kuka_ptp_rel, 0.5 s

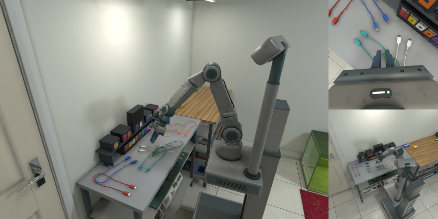R joints -3 18 6 125 50 18 -77, 533 125 121, 37 32 -87, 65 -76 -1, 12. Torso joints 473. Base. Camera 65 1116 848, 33 -85 -42, -93 -36 0

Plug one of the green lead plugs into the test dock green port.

PTP_REL {A1 14.51, A2 10.52, A3 12.18, A4 0.18, A5 8.71, A6 -1.33, A7 -28.76}
GRIP(22.0)
